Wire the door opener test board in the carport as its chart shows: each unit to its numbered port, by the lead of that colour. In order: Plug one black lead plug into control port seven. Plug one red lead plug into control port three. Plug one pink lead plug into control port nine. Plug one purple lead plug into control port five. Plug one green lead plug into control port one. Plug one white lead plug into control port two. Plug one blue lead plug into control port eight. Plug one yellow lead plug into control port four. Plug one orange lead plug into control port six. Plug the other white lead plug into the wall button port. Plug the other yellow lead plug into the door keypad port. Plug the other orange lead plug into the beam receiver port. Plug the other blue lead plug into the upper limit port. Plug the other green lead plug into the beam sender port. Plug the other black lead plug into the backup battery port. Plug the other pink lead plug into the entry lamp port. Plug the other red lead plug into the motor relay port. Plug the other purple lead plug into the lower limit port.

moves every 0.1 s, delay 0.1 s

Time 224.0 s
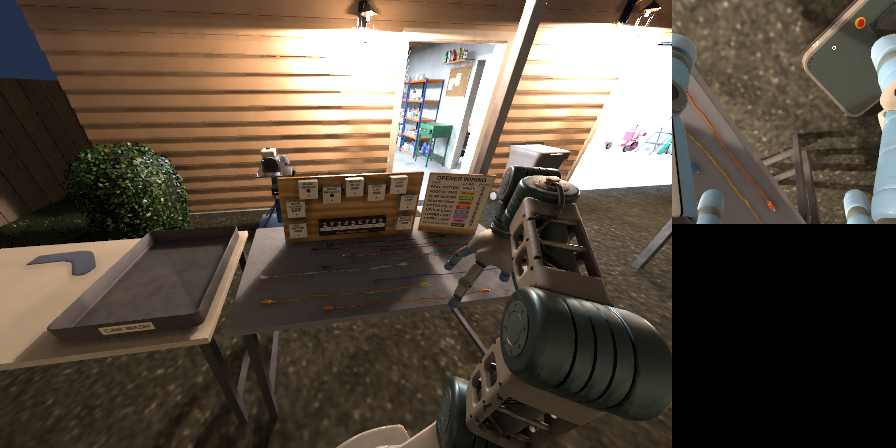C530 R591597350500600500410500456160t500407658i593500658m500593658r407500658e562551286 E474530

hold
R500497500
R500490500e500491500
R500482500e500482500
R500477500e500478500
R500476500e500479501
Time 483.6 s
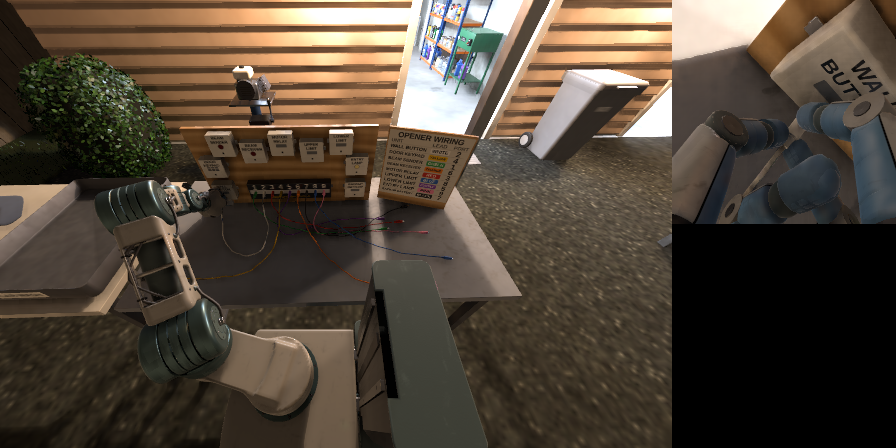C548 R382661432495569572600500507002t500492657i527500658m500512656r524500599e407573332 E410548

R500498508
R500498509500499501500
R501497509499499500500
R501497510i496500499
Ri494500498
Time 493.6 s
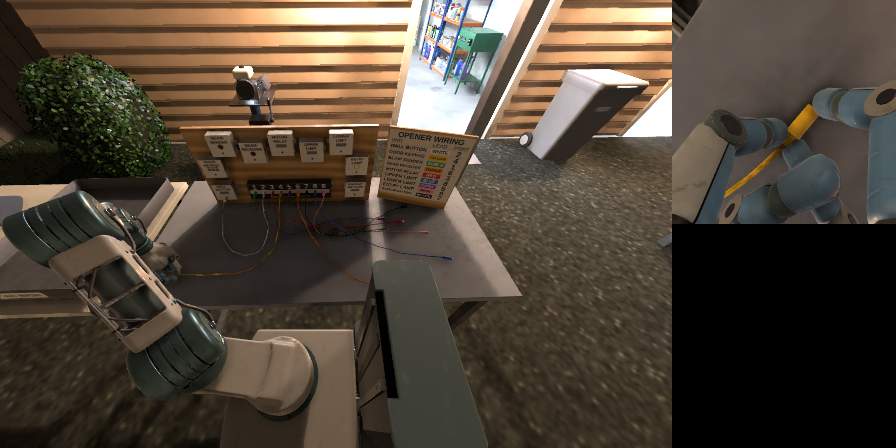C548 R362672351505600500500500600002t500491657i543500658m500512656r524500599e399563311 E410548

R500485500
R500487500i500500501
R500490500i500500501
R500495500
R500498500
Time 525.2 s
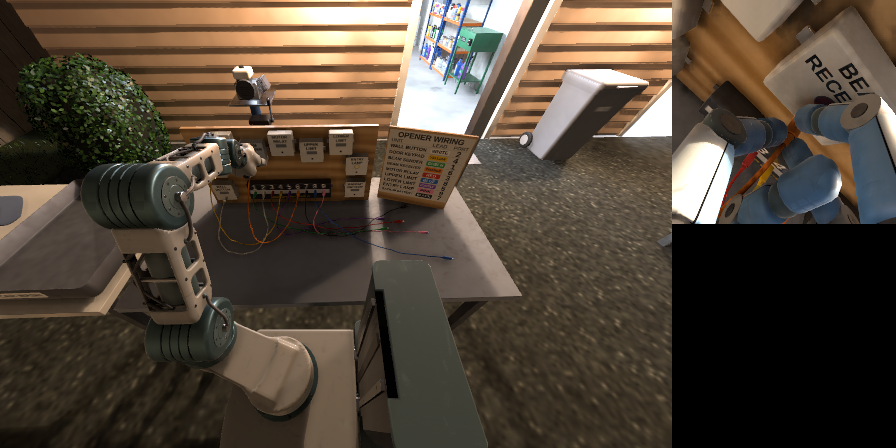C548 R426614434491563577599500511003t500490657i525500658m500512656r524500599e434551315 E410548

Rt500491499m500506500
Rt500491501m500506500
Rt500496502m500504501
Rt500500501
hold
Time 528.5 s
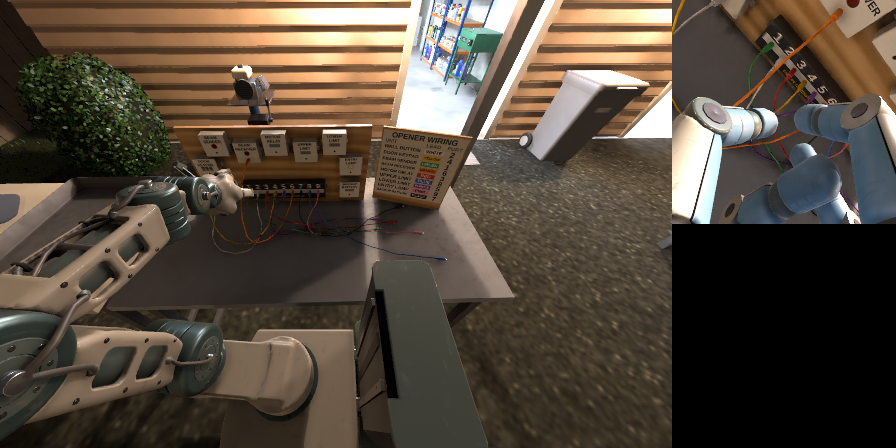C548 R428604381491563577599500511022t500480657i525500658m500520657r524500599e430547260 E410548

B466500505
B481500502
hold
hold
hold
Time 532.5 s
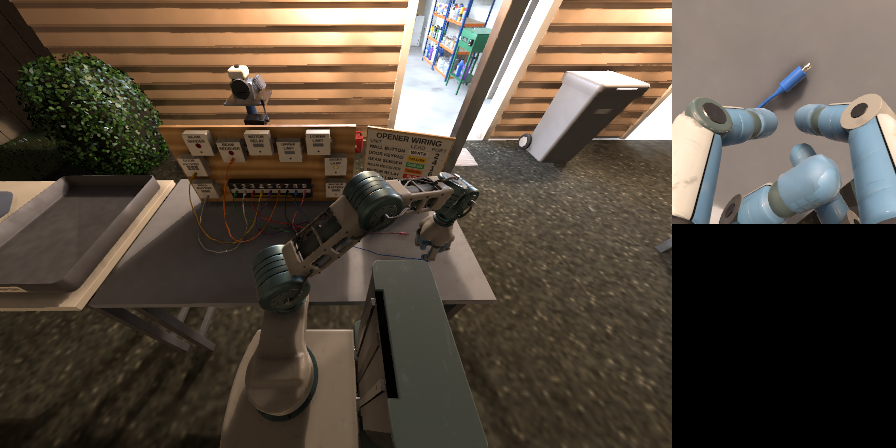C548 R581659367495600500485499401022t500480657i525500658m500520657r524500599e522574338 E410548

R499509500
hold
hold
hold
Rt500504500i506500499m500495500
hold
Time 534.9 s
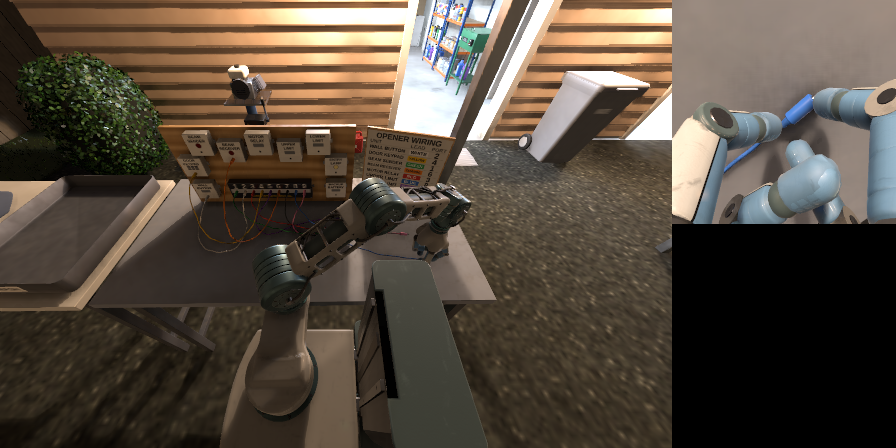C548 R582670370494600501482500402012t500484657i543500657m500516657r524500599e525579340 E410548

R501505500
R501504500
Ri500500501
hold
Ri499500501
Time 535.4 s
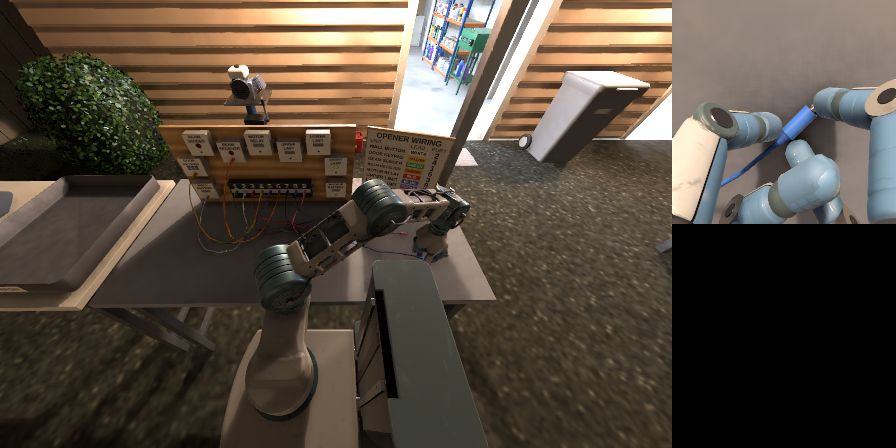C548 R583673370495600501482500402012t500484657i543500658m500516657r524500599e526581340 E410548

Ri499500500
hold
hold
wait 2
R500495500i501500500
R500490499
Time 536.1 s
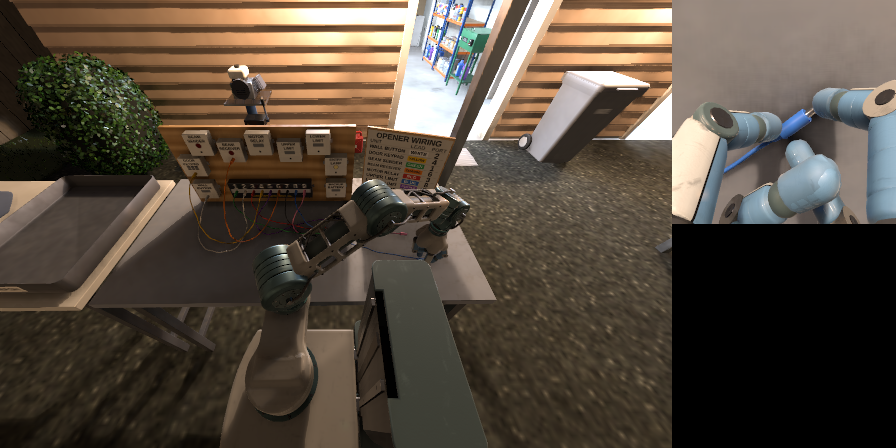C548 R583672370495600501482500402012t500484657i543500658m500516657r524500599e526581340 E410548

R498485497
R496483495
R495486494
R495491493
R497495496500501500500
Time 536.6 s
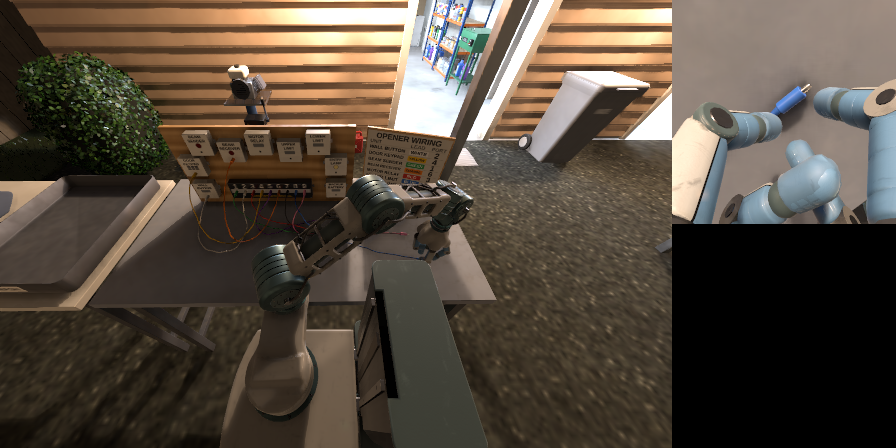C548 R581665368495600501482500402012t500484657i543500658m500516657r524500599e523577339 E410548

hold
hold
hold
R499505502500501500500
R499510506500503500500
R499513509500504500500
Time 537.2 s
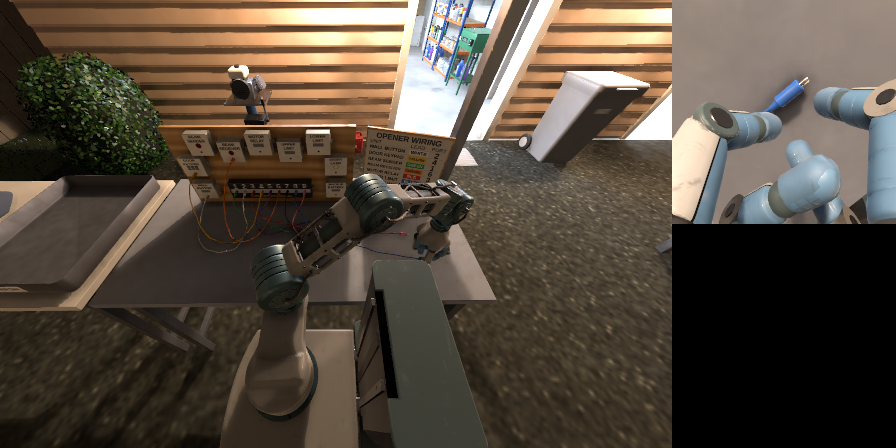C548 R581665368495600501481500402012t500484657i543500658m500516657r524500599e522576338 E410548

R500514509500504500500
R500512505
R501508502
R501505500
R501504499i499500499
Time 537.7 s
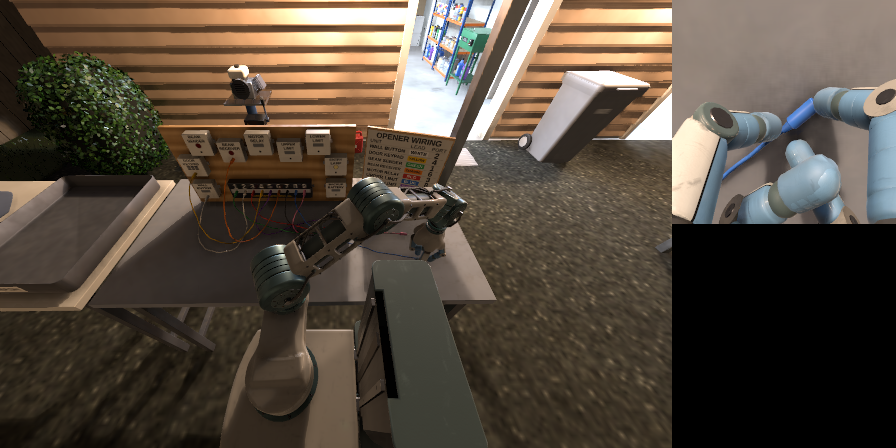C548 R580671371495600501476500403012t500484657i544500658m500516657r524500599e524579340 E410548

hold
hold
R499501500
hold
Ri500500501
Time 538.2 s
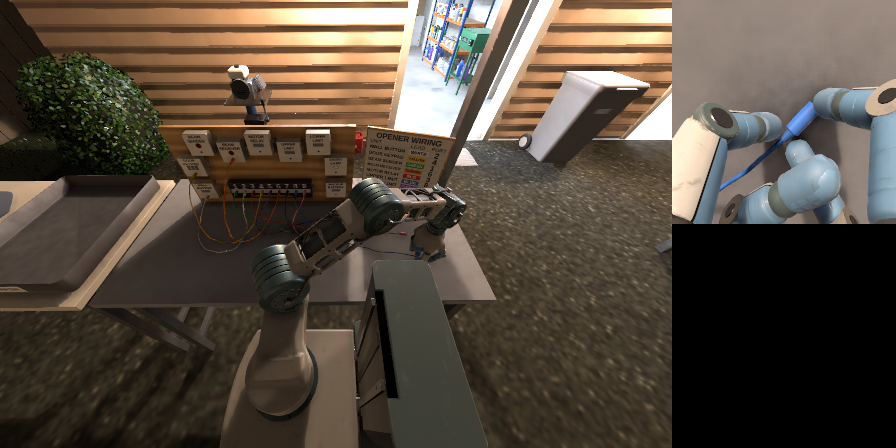C548 R581672371495600501476500403012t500484657i543500657m500516657r524500599e524580340 E410548

R499501500500500500500i498500501
R499501500499500499500
R499501500499500498500
hold
hold
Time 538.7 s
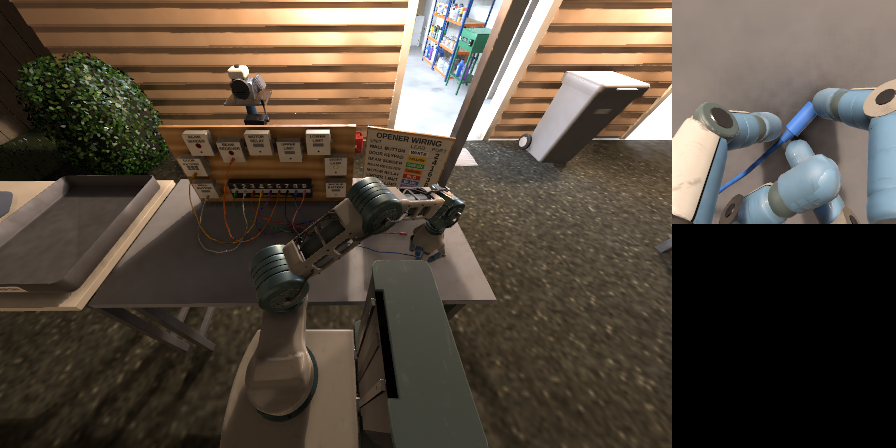C548 R581672371497600500476500403012t500484657i543500658m500516657r524500599e523579341 E410548

hold
Rt500504500m500497500
Rm500495498
Rt500505499m500494497
Rt500507497m500494497
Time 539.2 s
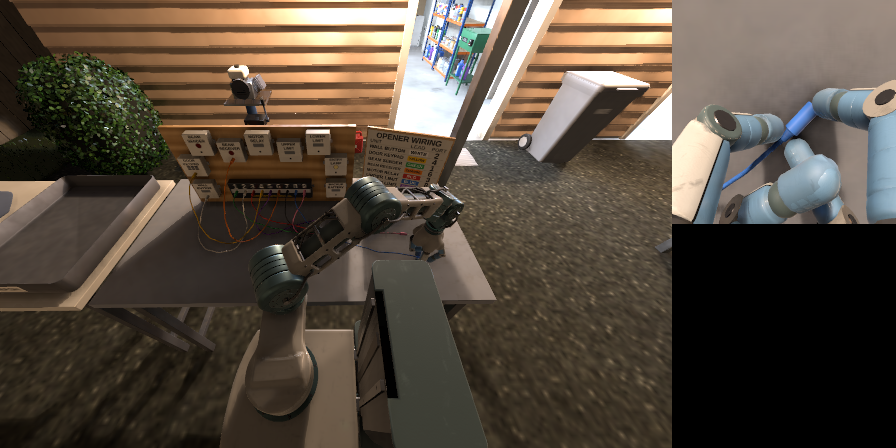C548 R581672371498600500476500403007t500487658i542500658m500513657r524500599e523579341 E410548

Rt500507497m500495497
Rt500507497m500495497
Rt500507496m500494497
Rt500507497
hold
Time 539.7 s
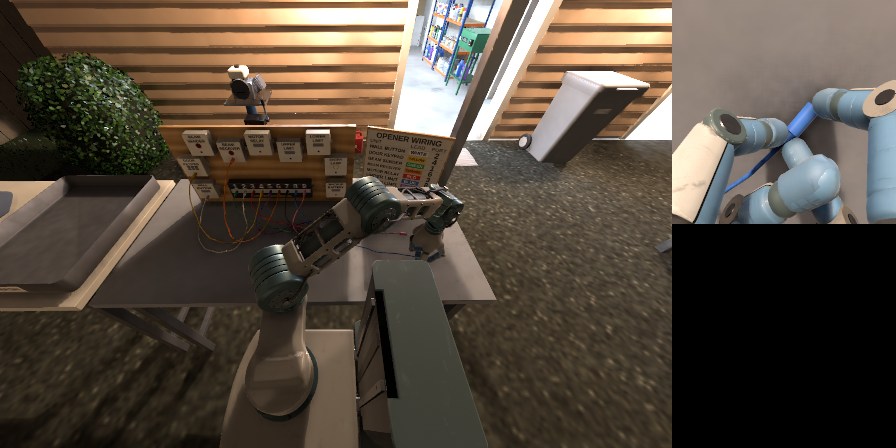C548 R581672371498600500476500403001t500491656i542500658m500511656r524500599e523579341 E410548

Rt500506497
hold
hold
R500498500
R500494500
R500488500
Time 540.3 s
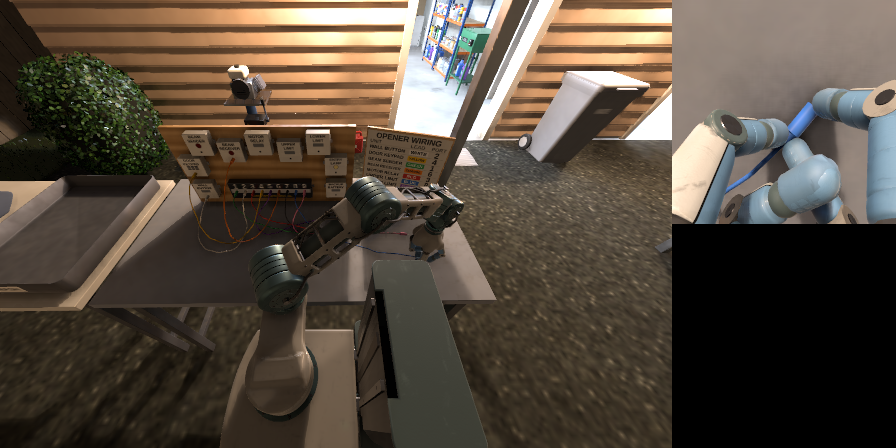C548 R581672371498600500476500403001t500491657i542500658m500512656r524500599e523579341 E410548

R500484500
R500486500
R500490500
R500495500
hold
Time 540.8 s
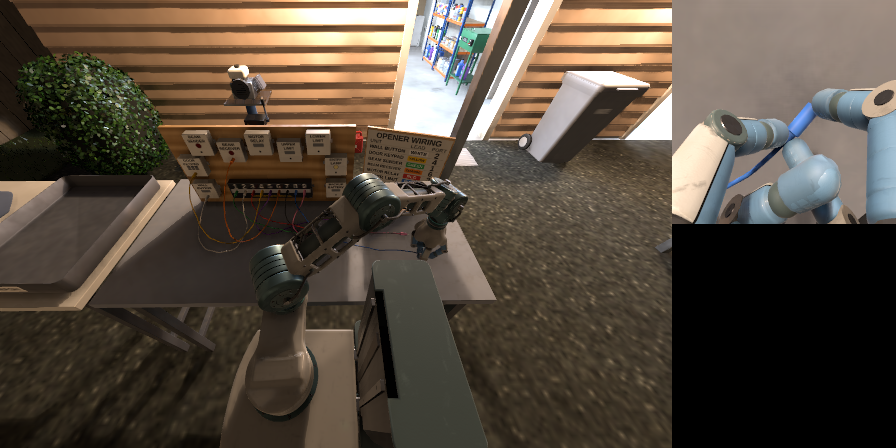C548 R581666371498600500476500403001t500492656i542500658m500512656r524500599e521576340 E410548

hold
hold
Ri491500500
hold
Ri490500499
Ri489500499
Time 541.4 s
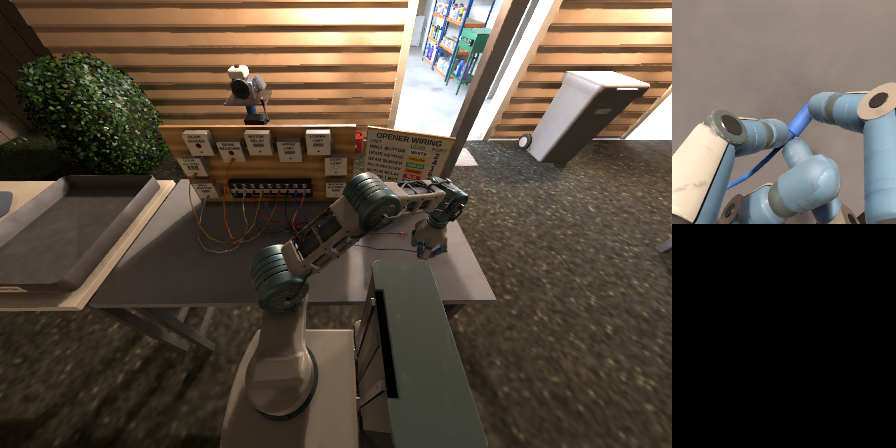C548 R581665371497600500476500403001t500492656i536500658m500512656r524500599e521576340 E410548

Ri489500498
hold
hold
hold
hold
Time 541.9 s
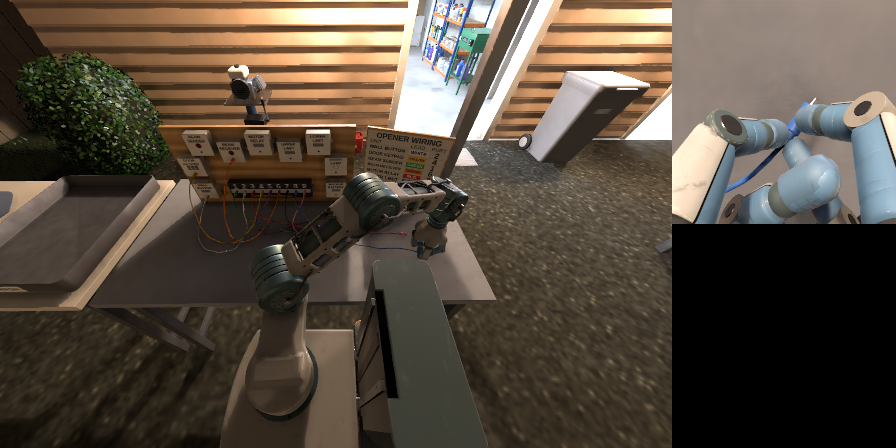C548 R581665371497600500476500403001t500492656i525500656m500512656r524500599e521576340 E410548

Ri494500501
hold
Ri494500501
Ri495500500
Ri497500500
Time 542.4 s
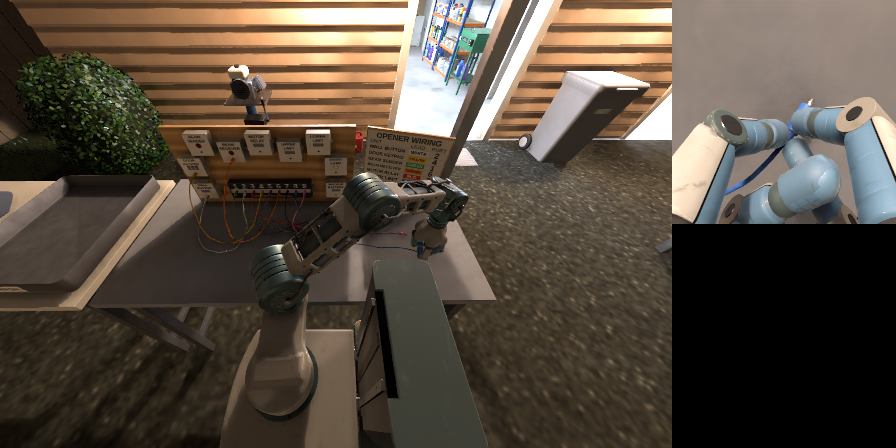C548 R581665371497600500476500403001t500492656i521500658m500512656r524500599e521576340 E410548

Ri500500499
hold
hold
hold
Ri506500499
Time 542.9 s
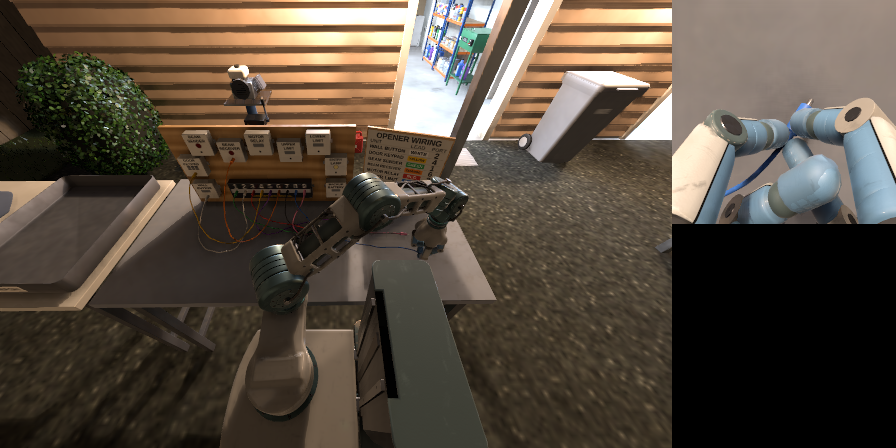C548 R581665371497600500476500403001t500492656i520500658m500512656r524500599e521576340 E410548

hold
Ri506500499
Ri508500500
Ri510500501
Ri511500502
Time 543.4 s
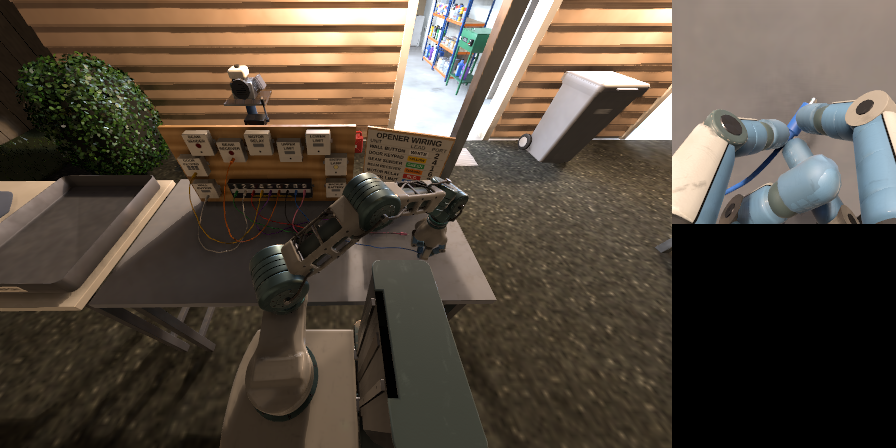C548 R581665371497600500476500403001t500492656i527500657m500512656r524500599e521576340 E410548

hold
hold
hold
R500504499
R500508499
